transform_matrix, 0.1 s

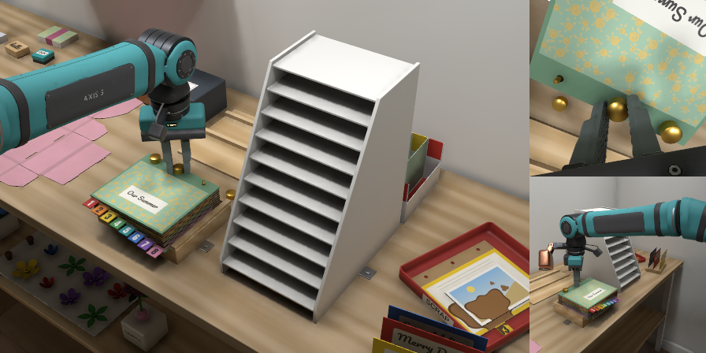R 832 -84 97, 0 0 -100, -51 86 0, 20. Base. Camera -3 -709 884, 69 37 -62, 46 -89 -2
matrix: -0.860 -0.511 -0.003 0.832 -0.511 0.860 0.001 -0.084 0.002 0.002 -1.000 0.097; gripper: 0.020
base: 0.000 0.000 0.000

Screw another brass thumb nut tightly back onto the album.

matrix: -0.992 0.127 -0.003 0.832 0.127 0.992 0.003 -0.083 0.004 0.003 -1.000 0.096; gripper: 0.000
